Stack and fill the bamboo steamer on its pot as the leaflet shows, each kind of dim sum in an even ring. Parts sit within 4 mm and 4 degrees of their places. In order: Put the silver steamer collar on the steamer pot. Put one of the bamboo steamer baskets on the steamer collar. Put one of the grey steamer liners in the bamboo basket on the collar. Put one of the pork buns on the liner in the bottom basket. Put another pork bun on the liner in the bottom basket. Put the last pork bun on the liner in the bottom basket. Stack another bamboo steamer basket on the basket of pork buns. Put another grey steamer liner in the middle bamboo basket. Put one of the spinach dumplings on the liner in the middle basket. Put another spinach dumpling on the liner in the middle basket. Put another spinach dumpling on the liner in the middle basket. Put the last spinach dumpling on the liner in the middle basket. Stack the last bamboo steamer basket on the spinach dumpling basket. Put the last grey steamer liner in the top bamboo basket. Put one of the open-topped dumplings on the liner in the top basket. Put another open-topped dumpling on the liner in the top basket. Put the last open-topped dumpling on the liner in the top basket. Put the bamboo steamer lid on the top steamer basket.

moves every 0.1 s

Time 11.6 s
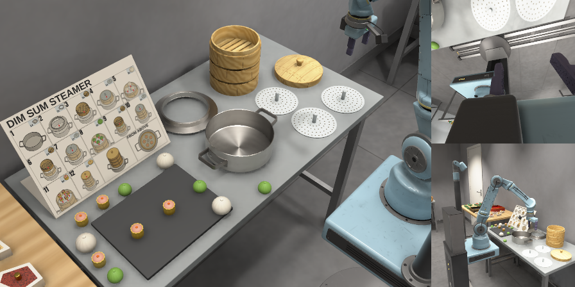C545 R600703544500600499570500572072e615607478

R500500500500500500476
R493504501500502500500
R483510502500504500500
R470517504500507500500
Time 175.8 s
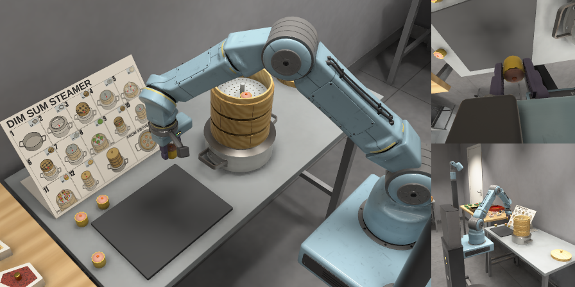C545 R471728464500600500569499572031e538635447

R524467536
R524467536
R523468534
R524466536
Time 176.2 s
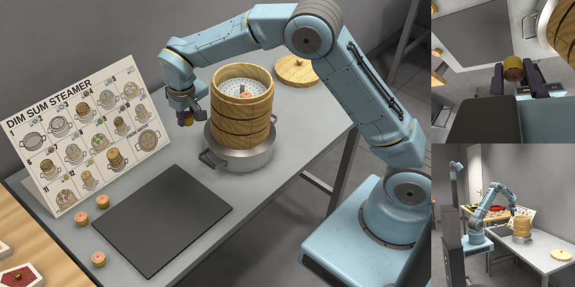C545 R482714479501600500569499572031e549626453

R524467536
R525470536
R526473538
R528479542
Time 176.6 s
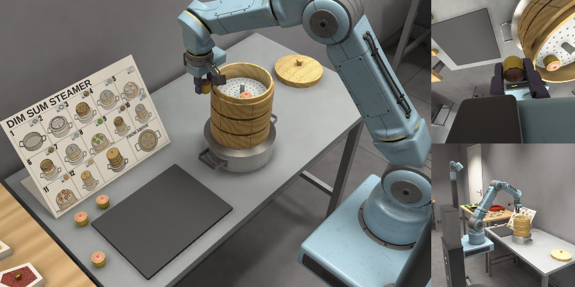C545 R494699498500600500569500572031e558621458

R528486542
R528492542
R527497539
R522505532
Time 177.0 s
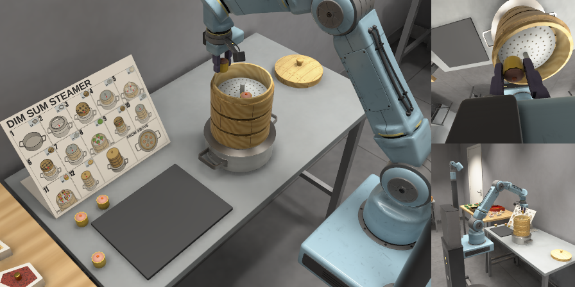C545 R505697515501600500569500572031e564621465

R517510524
R510509514
R505505507
hold
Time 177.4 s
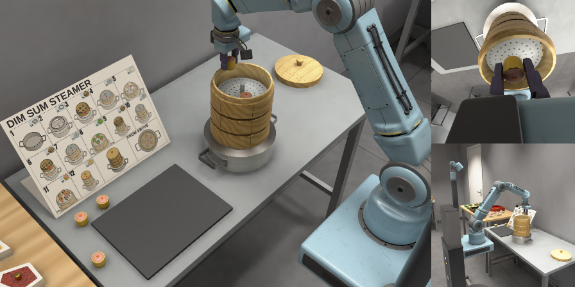C545 R509700521501600500569500572031e565622469

R501501501
hold
hold
hold
R501510499
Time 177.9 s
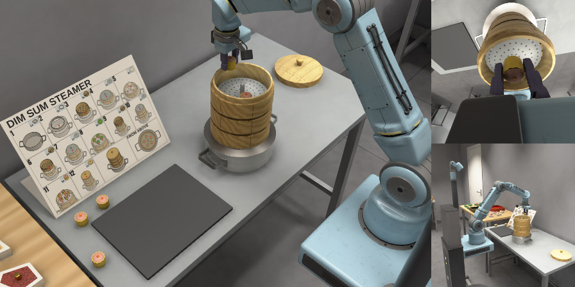C545 R509700521501600500569500572031e565622469

R502520498
R501527499
R501528499
R501523500
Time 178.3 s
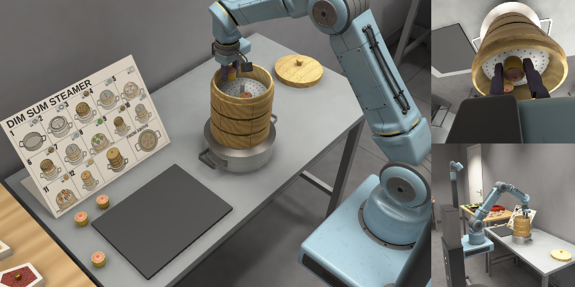C545 R510710520501600500569499572031e563624471

R500517500
R500511500
R500507500
R500503500
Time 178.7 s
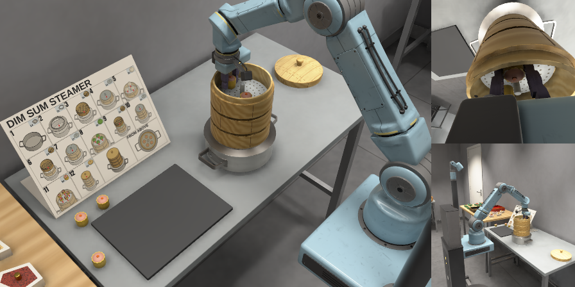C545 R510716520501600500569499572031e562626473

R500501500500500500510
hold
hold
hold
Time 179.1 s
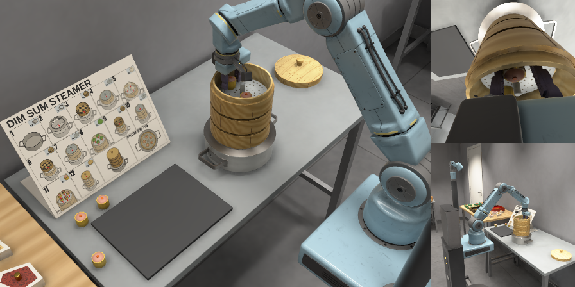C545 R510716520501600500569500572041e562626473

hold
R499500499
R498498498
R498491499
R499483500
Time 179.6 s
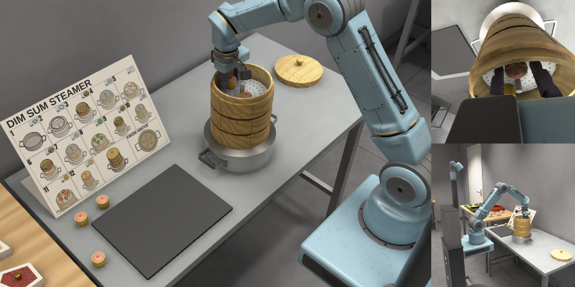C545 R509715520501600500569499572041e562626472

R500474500
R500469499
R500473500
R500480500
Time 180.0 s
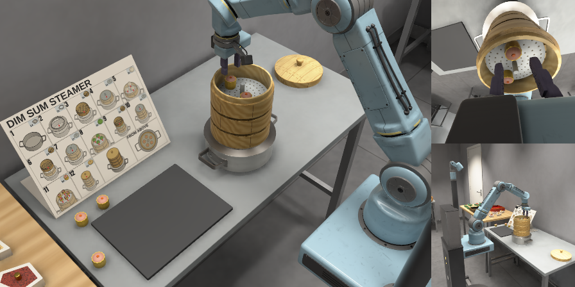C545 R509702520501600500569499572041e565622469

R500490500500500500500
hold
hold
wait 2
B500504500
